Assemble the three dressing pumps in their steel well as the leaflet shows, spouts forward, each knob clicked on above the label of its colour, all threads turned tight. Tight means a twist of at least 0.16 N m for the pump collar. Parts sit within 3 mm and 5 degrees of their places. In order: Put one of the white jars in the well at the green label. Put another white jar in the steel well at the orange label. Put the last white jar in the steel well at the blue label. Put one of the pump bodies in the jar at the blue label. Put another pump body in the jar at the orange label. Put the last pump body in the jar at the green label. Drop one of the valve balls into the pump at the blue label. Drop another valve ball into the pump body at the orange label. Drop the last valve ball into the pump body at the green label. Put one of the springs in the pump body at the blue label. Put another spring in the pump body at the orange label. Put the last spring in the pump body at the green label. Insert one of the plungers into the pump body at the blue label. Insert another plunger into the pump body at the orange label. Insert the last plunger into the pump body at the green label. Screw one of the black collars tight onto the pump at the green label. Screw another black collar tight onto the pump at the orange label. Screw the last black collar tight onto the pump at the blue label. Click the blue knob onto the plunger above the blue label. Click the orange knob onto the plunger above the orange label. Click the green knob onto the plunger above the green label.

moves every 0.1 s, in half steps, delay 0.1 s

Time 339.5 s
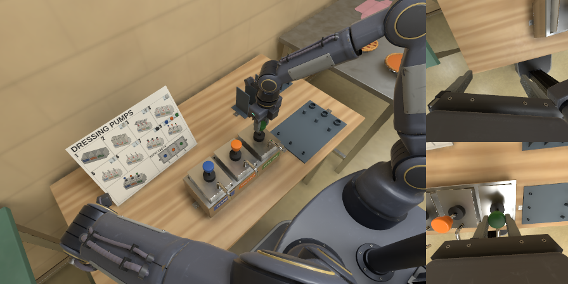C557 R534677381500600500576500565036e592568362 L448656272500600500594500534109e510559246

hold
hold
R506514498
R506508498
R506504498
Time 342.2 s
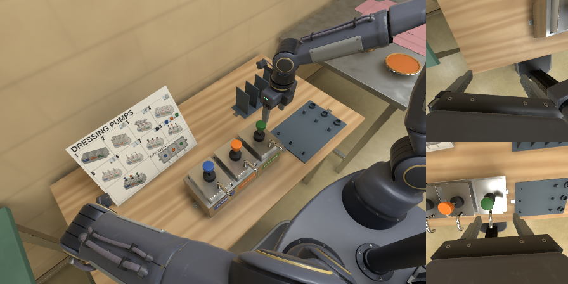C557 R548658382500600500576500565070e614559355 L447656272500600500594500534109e510559246

R634486515
R626498516
R610502513
R592502510
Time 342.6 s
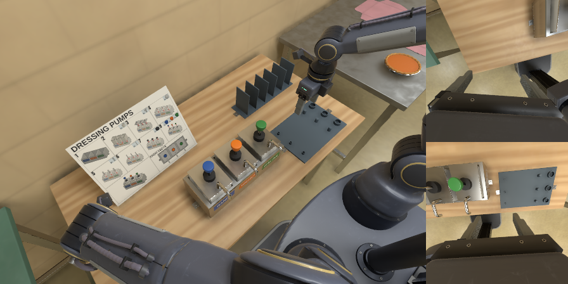C557 R575656386499600500576500565070e632557346 L447656272500600500594500534109e510559246

R564502505
R542500503
R520500503
hold
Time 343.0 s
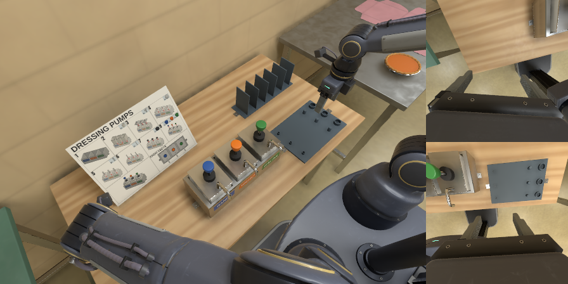C557 R587656387500600500576500565070e638557343 L447656272500600500594500534109e510559246

hold
hold
hold
hold
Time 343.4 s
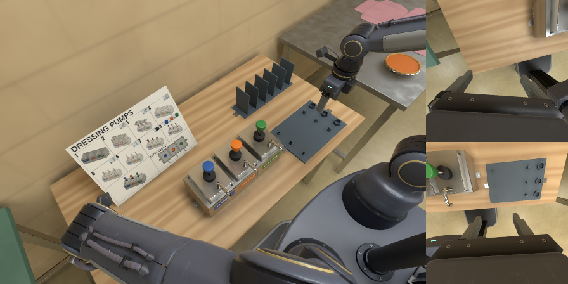C557 R587656387500600500576500565070e637557343 L447656273500600500594500534109e510559246

hold
hold
hold
hold
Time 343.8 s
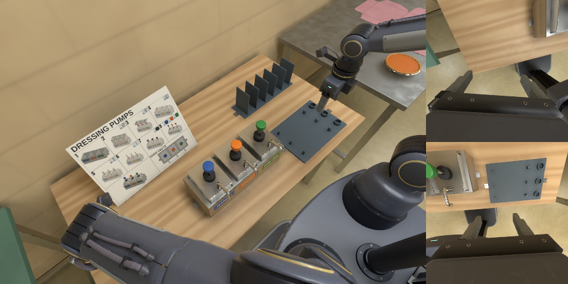C557 R587656387500600500576500565070e637557343 L447656273500600500594500534109e510559246

hold
hold
hold
hold
